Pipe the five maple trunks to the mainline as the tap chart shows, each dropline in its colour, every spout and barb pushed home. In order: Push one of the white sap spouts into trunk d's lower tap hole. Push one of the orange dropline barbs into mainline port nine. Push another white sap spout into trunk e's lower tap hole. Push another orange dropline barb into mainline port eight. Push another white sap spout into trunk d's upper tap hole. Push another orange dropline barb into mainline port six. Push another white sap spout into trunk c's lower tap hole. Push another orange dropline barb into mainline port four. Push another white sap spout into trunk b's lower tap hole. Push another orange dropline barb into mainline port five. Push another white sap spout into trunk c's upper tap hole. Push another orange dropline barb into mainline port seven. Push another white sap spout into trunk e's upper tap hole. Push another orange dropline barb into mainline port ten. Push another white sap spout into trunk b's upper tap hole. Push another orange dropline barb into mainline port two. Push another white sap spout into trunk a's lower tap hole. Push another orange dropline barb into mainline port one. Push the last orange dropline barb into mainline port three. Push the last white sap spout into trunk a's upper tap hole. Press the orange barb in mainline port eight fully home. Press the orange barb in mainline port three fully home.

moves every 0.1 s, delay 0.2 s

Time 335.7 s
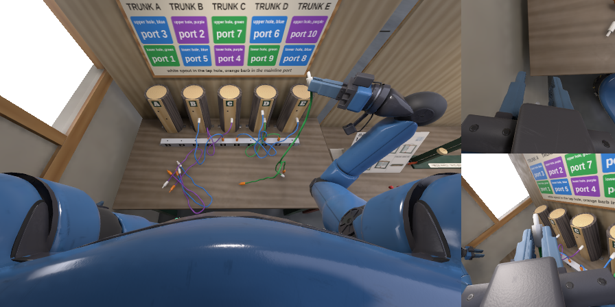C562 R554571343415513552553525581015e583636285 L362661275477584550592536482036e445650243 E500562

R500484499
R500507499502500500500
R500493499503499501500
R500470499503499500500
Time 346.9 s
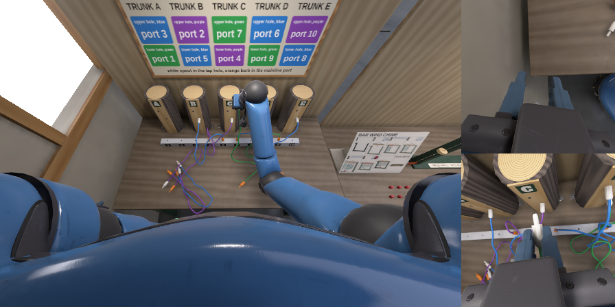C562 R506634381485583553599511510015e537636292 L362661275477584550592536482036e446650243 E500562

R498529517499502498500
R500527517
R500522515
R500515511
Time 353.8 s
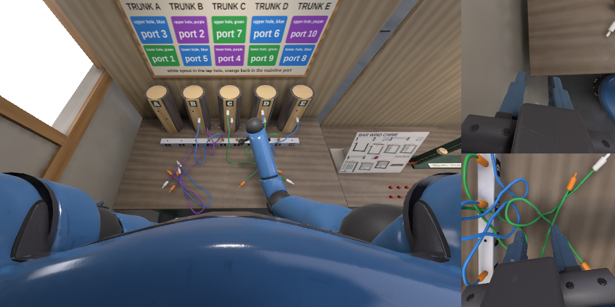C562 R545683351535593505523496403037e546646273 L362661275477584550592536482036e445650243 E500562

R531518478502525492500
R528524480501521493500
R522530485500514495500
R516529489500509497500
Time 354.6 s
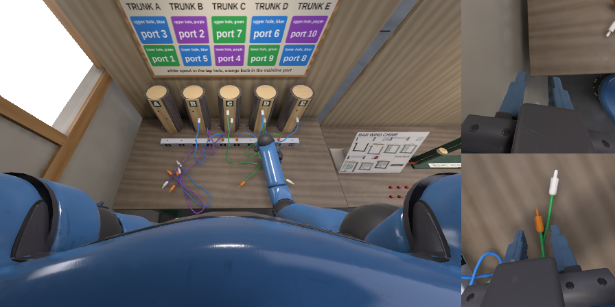C562 R567702337547587484468500405037e551648267 L362661275477584550592536482036e445650243 E500562

hold
hold
hold
R509501497500500500495
R519503494500499500488
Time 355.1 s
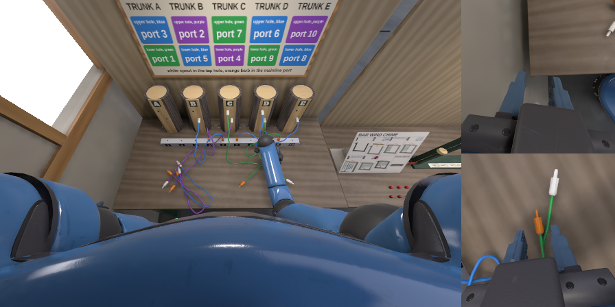C562 R568704337547587484468500405037e551648267 L362661275477584550592536482036e445650243 E500562

R527505491
R530508490501499500486
R522515493
R512522496
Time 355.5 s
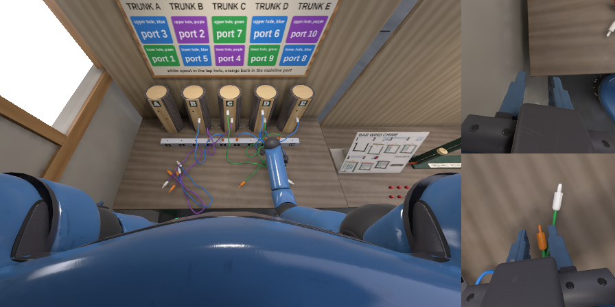C562 R577705334547587485469500405023e553649264 L362661275477584550592536482036e445650243 E500562

R504522499
R500519501
R499514501
R499511500
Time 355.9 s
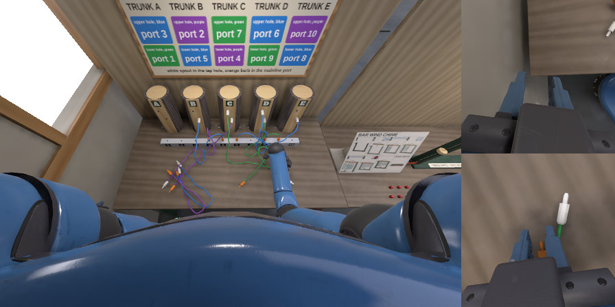C562 R581714333547587485469501405023e554649262 L362661275477584550592536482036e445650244 E500562

R494506501
R489502503
R487499505
R486499505
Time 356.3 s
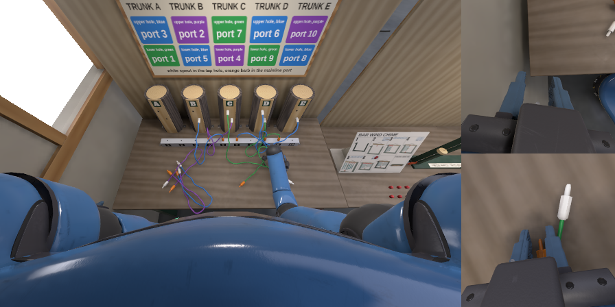C562 R579718333547587486469501405023e554649264 L362661275477584550592536482036e445650244 E500562

R486500505
R487500504
R488500503
R491500503500500500477
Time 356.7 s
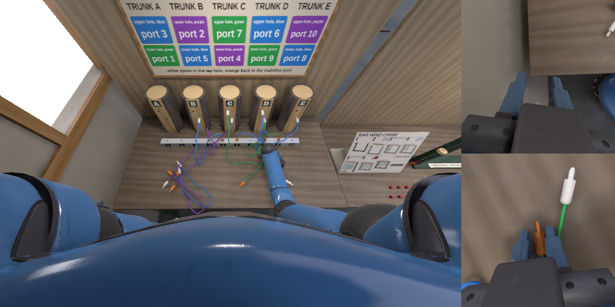C562 R574718335547587486470501405023e553648266 L362661275477584550592536482036e445650243 E500562

R495500501
R498499500
hold
hold
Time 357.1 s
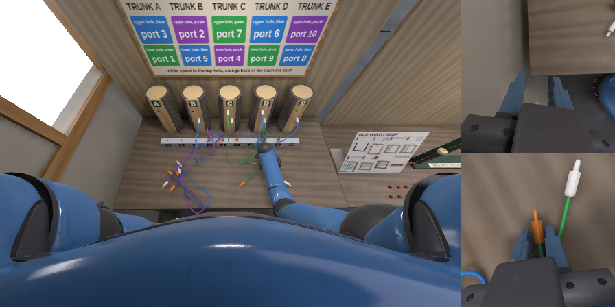C562 R570718336548587486470501405023e552648268 L362661275477584550592536482036e445650243 E500562

hold
hold
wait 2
R500491500
R500481500500500501500
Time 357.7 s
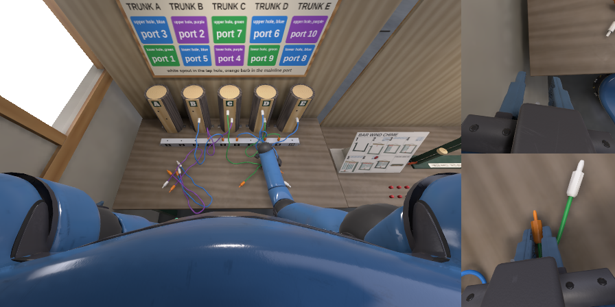C562 R570718336547587486470501405015e552648267 L362661275477584550592536482036e445650243 E500562

R500473500501500502500
R499468501503501503500
R496464504508503508500
R493463510513505513500
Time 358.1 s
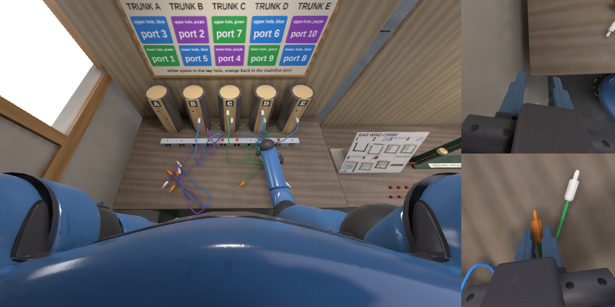C562 R570709336545588487470502405015e552648265 L362661275477584550592536482036e445650243 E500562

R490473515516506517500
R487484519518506519500
R485491521518507520500
R484494522517507521500
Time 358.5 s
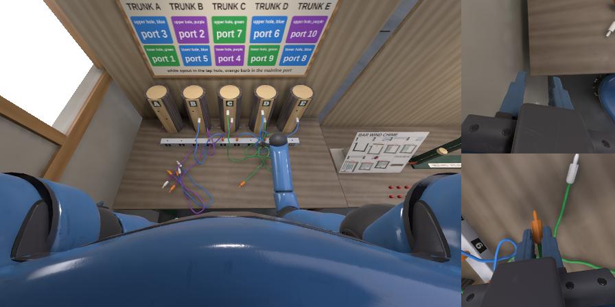C562 R566696341525597503461513409015e554649261 L362661275477584550592536482036e445650244 E500562

R484494522517506522500
R484493522517506522500
R485493522516507523500
R485493521515507523500
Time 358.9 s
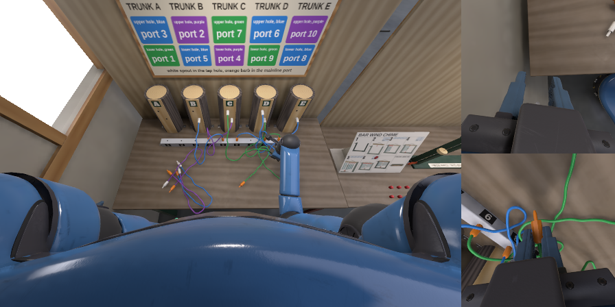C562 R559693351494596527447520418015e555650257 L362661275477584550592536482036e445650243 E500562

R485492521514506523500
R485492521514505524500
R484494522514505525500
R484497522513504524500
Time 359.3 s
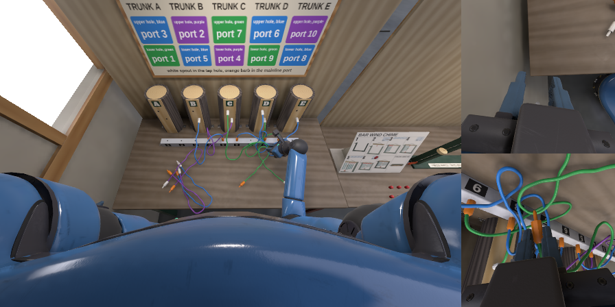C562 R552689360466581548433515428015e556650254 L362661275477584550592536482036e445650244 E500562

R485505520510503520500
R485513518508502516500
R488515514505502510500
R492512509502501505500
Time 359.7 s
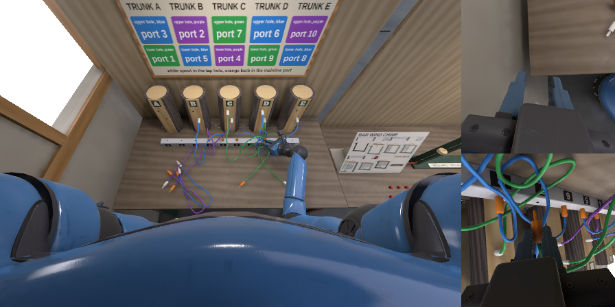C562 R545690369446557562426503433015e557650255 L362661275477584550592536482036e445650244 E500562

R496507503501500502500
hold
hold
hold
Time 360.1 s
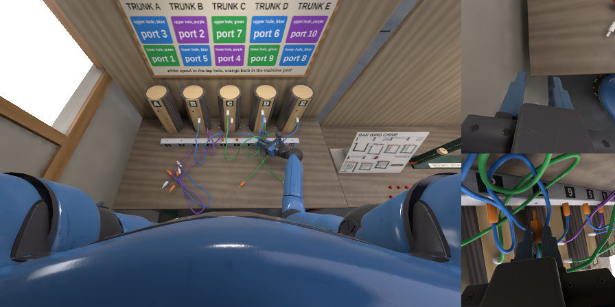C562 R542694372443551565425499434015e557650258 L362661275477584550592536482036e445650243 E500562

hold
hold
hold
R492501508499500499500
R485501517498500498500
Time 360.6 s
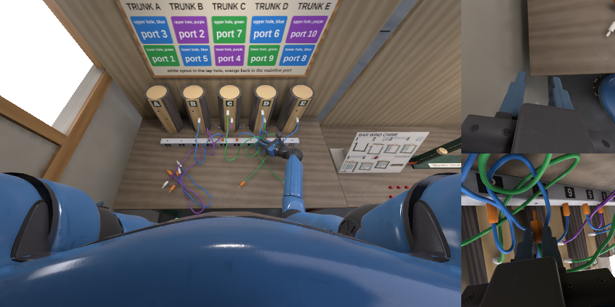C562 R542694372443551565425499434015e557650258 L362661275477584550592536482036e445650243 E500562

R481501524497500497500
R478503526496500497500
R481505522496500497500
R487507515
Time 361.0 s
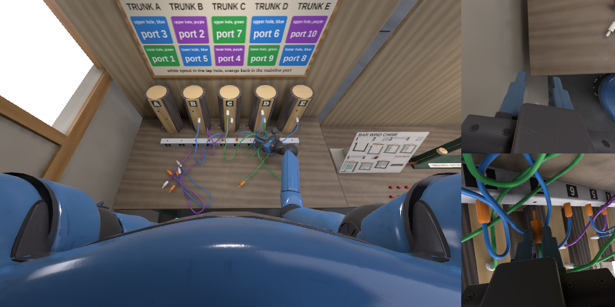C562 R536694379444554563425500434015e557649264 L362661275477584550592536482036e445650244 E500562

R493510507499500499500
R498511501
R500511499
R500510500
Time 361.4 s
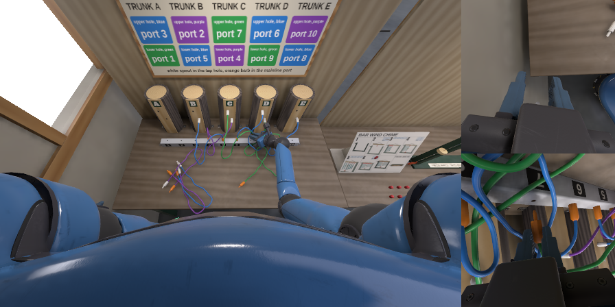C562 R530698386446558561425500434015e556646272 L362661275477584550592536482036e445650243 E500562

hold
R500502500
hold
hold
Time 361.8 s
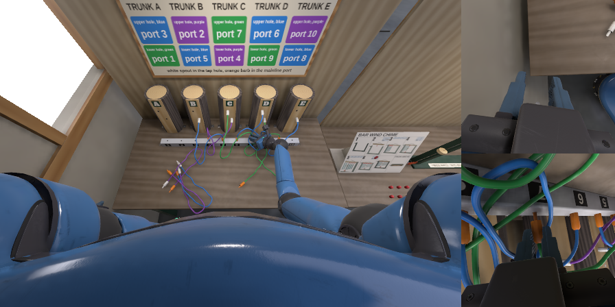C562 R530701386446558561425500434015e556646273 L362661275477584550592536482036e445650244 E500562

hold
R500504500
R500507500
R500509500
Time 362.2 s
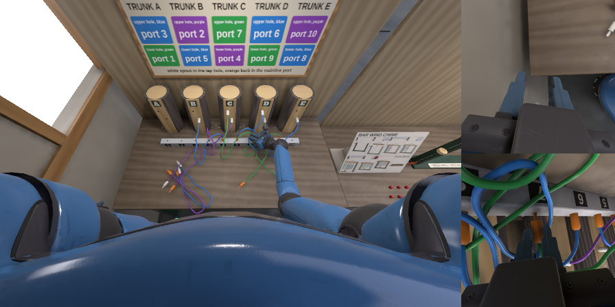C562 R530701386446558561425500434015e556646273 L362661275477584550592536482036e445650244 E500562

R499511501
R499510501
R499511501
R499511501
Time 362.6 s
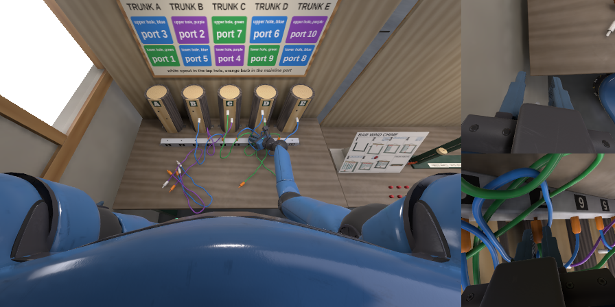C562 R530703386446557561425500434015e556646274 L362661275477584550592536482036e445650244 E500562

R499512501
hold
R499511501
R499508500
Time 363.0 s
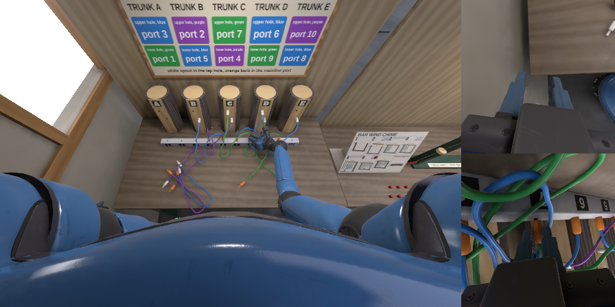C562 R530704387446556562425500434015e557646276 L362661276477584550592536482036e445651245 E500562

R500505500
R500502499
R500500499
hold
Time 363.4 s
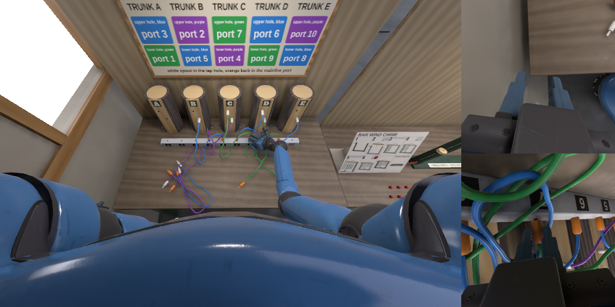C562 R530704386446557562425500434015e556646274 L362661275477584550592536482036e445650244 E500562

hold
hold
R500503500
R500506500
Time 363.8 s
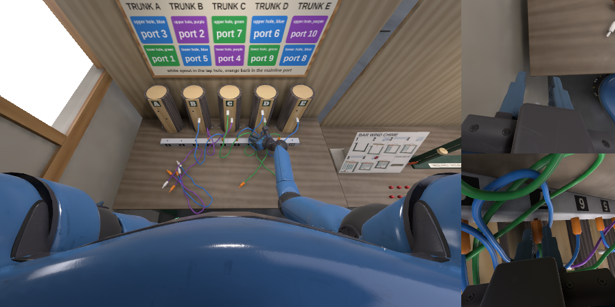C562 R530704386446558561425500434015e556646273 L362661275477584550592536482036e445650243 E500562

R500510500
R499512501
R498514502
R498516503
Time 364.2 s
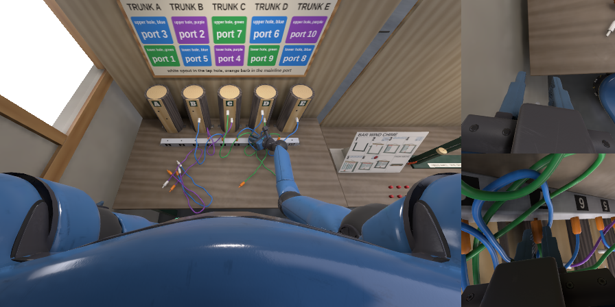C562 R530704387446557562425500434015e557646275 L362661276477584550592536482036e445651245 E500562

R500512503
R501512503
R498512502
R496512499
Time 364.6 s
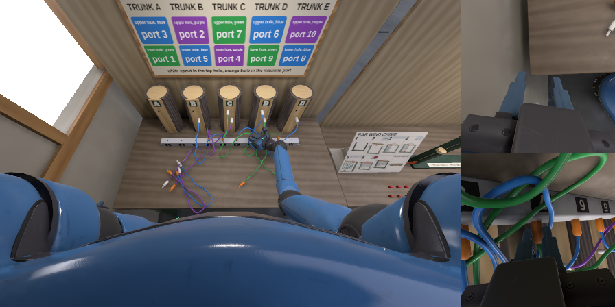C562 R530705388445556562425500434015e557645277 L362661276477584550592536482036e445651245 E500562

R499512498
R502512497
R501509498
R500506500
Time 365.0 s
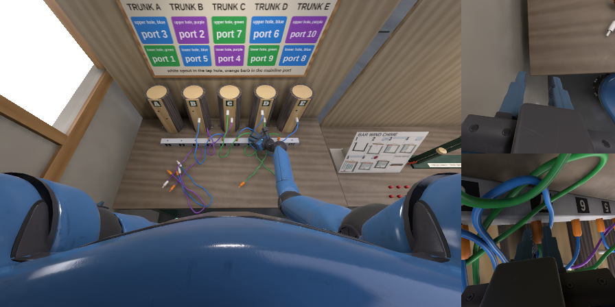C562 R530705387446556563425501434015e556646275 L362661276477584550592536482036e445650244 E500562

R499502500
R500499500
R500497500
hold
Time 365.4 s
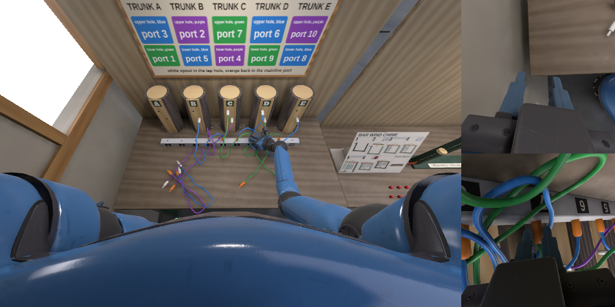C562 R530705386446557562425500434015e557646274 L362661275477584550592536482036e445650244 E500562

R500496500
hold
hold
R500499499
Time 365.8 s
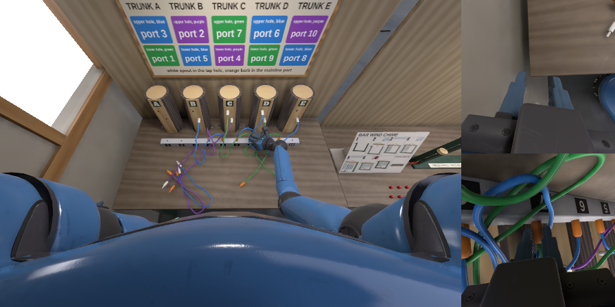C562 R530705385446559561425500434015e556646273 L362661275477584550592536482036e445650243 E500562

hold
hold
hold
hold
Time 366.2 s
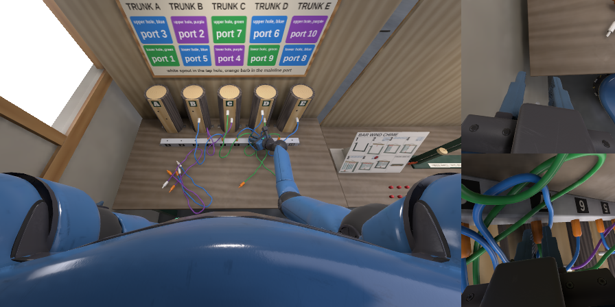C562 R530705386446558561425500434015e556646274 L362661275477584550592536482036e445650243 E500562

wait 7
R500499500500500500515
hold
hold
hold
R500500499
hold
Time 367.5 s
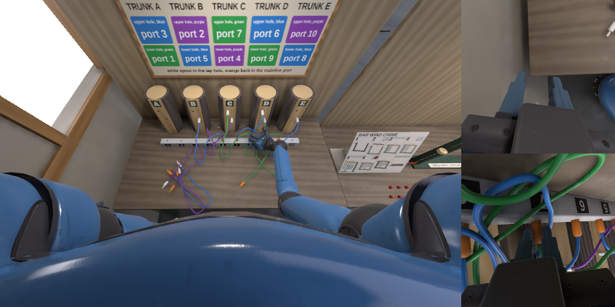C562 R530704386446558561425500434020e556646274 L362661275477584550592536482036e445650243 E500562

R500500499500500500503 L501500501
R505498494 L504499508499503501500
R511495487500500500503 L509498518498507502500
R517493480 L518497529498511502500
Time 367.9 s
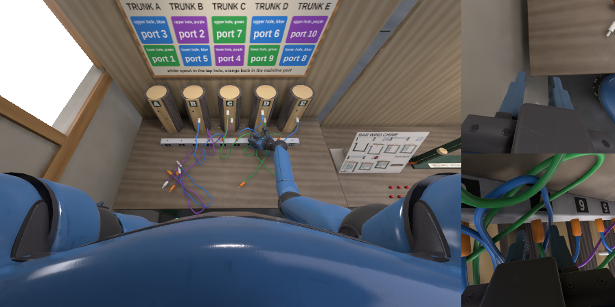C562 R530704386446558561425500434033e556646274 L362661275477584550592536482036e446650243 E500562

R520491476 L527496539497515502500
R523485472 L535495546497518503500
R525480467499499498500 L541494548497520504500
R521479460498498492500 L546494546497521504500
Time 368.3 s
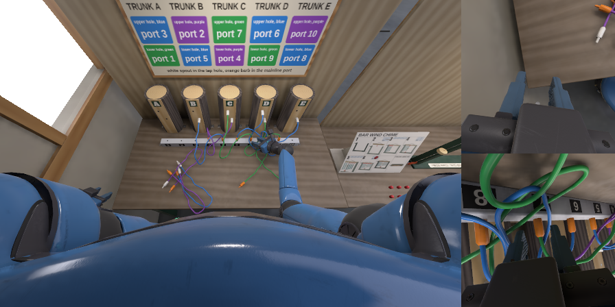C562 R537701378446558561425500434036e557648265 L369660288483585549586537466036e447650243 E500562

R516479454496496487500 L549494541498522504500
R510479449494493481500 L547494533499520504500
R506479445492491477500 L542494526499516504500
R505480443491490476500 L531496518500512502500
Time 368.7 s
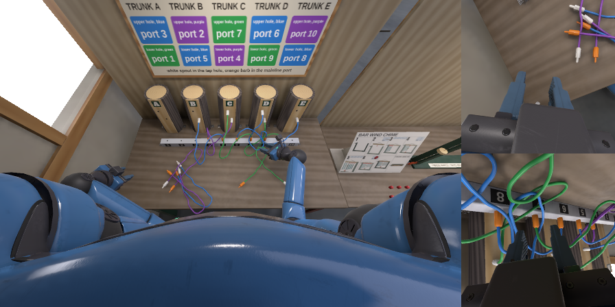C562 R547692360451566558427506432036e555650249 L389658308492587549569540440036e448650242 E500562

R505480444490490476500 L520497511501508501500
R504480444489489477500 L510498505
R504480445488489478500 L503499501500501500500
R505482450488490481500
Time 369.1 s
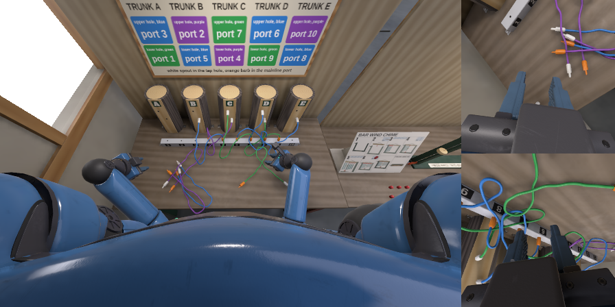C562 R550683336472586543443521421036e552650234 L403656317498587549555542428036e449650241 E500562

R504485458490490484500
R503489470492493488500
R502493481494495493500
R501496490497497497500
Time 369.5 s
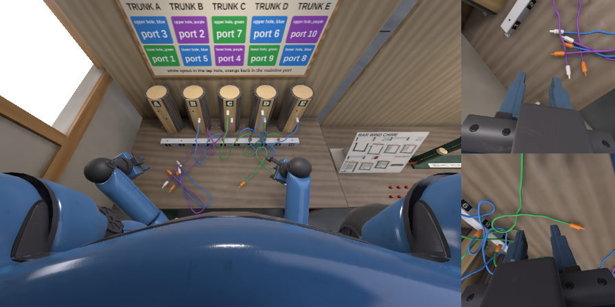C562 R552675314493596527462522410036e554648224 L404656317498587549554542427036e449650241 E500562

R500499497
R500500500499500499500
hold
hold
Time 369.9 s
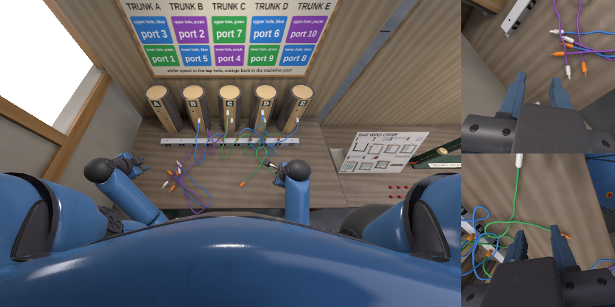C562 R553673309499598522468520408036e555648223 L403656317498587549554542427036e449650241 E500562

hold
B503506500
B507518500
B513532500
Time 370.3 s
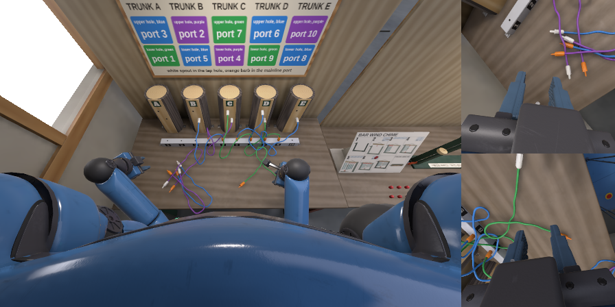C562 R553673309500598521468520407036e555648223 L403656317498587549554542427036e449650241 E500562

B517542500
B521550500
B522553500
B522552500
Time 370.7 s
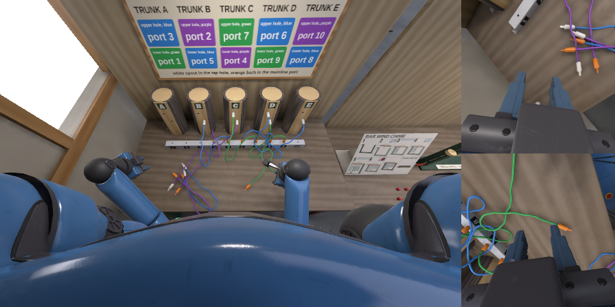C562 R552673309499598521468520408036e552648224 L403655318497587549554543427036e447650242 E500562

B519547500
B516540500
B512528500
B506515500
